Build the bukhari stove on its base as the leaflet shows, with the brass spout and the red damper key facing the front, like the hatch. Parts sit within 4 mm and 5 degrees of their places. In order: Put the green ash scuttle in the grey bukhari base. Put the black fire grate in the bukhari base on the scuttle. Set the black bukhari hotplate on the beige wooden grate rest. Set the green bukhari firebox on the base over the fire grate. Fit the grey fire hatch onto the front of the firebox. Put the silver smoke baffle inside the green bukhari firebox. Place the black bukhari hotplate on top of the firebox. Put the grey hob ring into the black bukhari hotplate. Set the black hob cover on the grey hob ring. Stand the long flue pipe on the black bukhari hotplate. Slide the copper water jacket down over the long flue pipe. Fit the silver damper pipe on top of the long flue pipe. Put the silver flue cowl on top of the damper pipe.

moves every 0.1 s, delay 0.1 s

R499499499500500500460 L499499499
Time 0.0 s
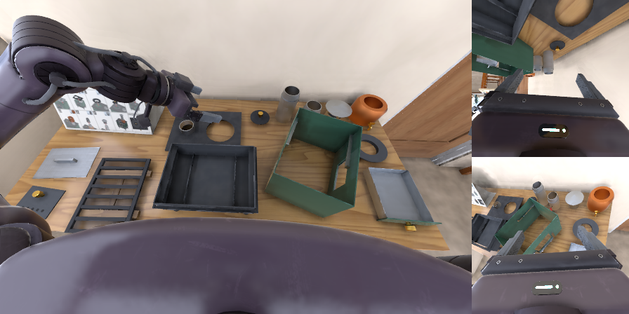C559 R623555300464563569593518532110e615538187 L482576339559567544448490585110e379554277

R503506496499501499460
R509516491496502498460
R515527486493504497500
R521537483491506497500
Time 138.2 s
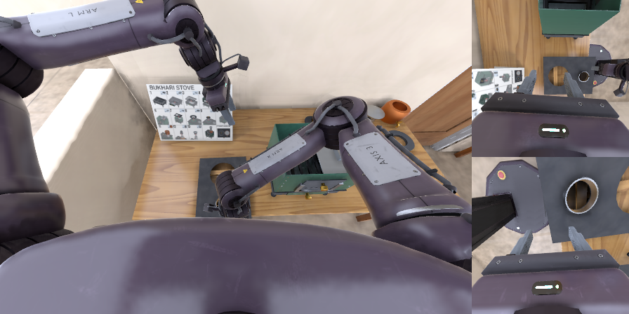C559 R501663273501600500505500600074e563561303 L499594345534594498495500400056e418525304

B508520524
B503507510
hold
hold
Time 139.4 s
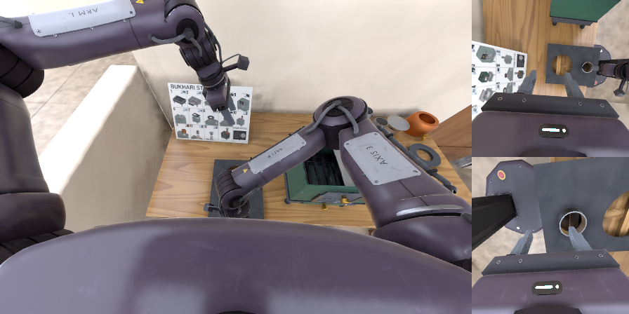C559 R500663274500600500505500600074e558561306 L499594345534594499495500400056e413525305

R501499499 L500512499
L500525499
L501538499
L501547499
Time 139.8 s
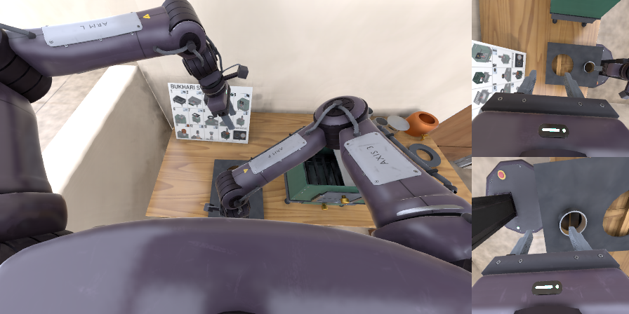C559 R501663274500600500505500600074e558561306 L499602345534594498495500400056e413528305

L500551499
R501499499 L500551499e504523505
L501551499e507522505
L501550499e508524505
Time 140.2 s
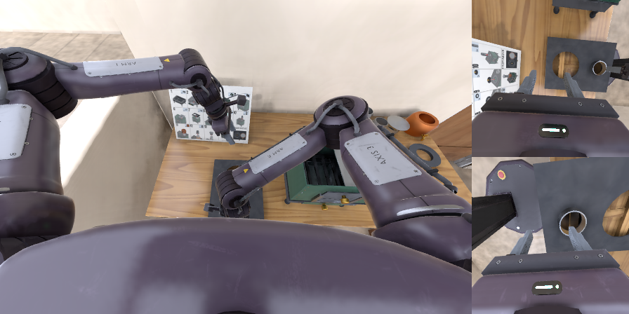C559 R501663274500600500505500600074e558561306 L499625345534594498495500400056e414538307

L500551499e509526504
L500551499e510527503
L500550498500499500500e511527502
L500546499e513525502
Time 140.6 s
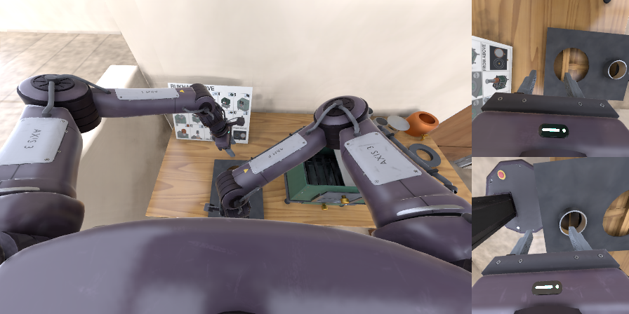C559 R501663274500600500505500600074e558561306 L499649345534594498495500400056e418550309

L500536499
L501524499
L501512499
hold
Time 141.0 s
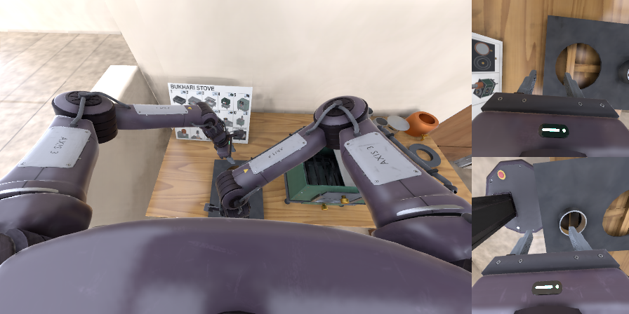C559 R501663274500600500505500600074e558561306 L499663345534594498496499400056e422559309

hold
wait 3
L500499500
hold
hold
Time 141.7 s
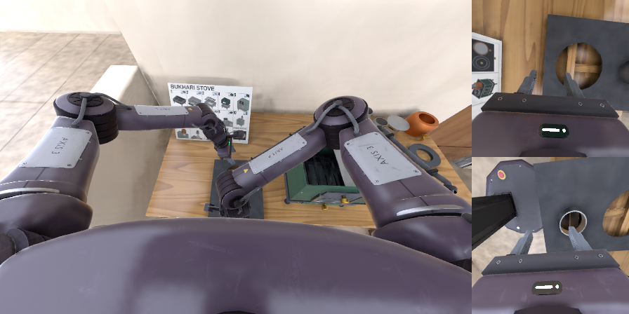C559 R501663274500600500505500600074e558561306 L499664345534594498496500400056e422559309

L500499499
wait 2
R500510500500499501500 L504509499
R500521500 L508519499500500499500
R500525500 L510523498
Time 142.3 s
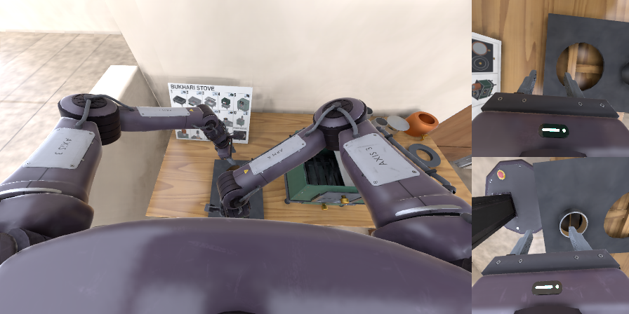C559 R501666274500600500504500600074e558562306 L500667345534594498496500400056e424560309

R500524499 L509522498
R500523499 L508521498
R500522499 L507520499
R500519499 L507518499
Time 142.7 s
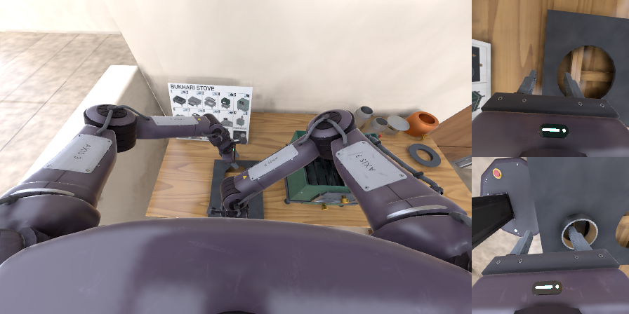C559 R500677274500600500504500600074e557568304 L503677345535594498496499400056e429567309

R500516499 L506515499
R500509499 L504508499
L501502499
hold
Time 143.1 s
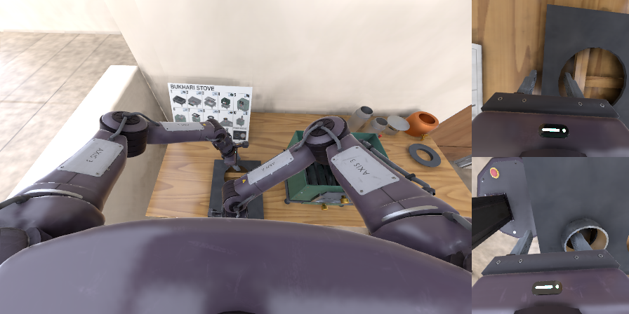C559 R500683274500600500504500600074e556572302 L505682345535594498496500400056e434572308

R501500500500500500464 L500499499500500500463
R501500500
hold
R500499499
hold
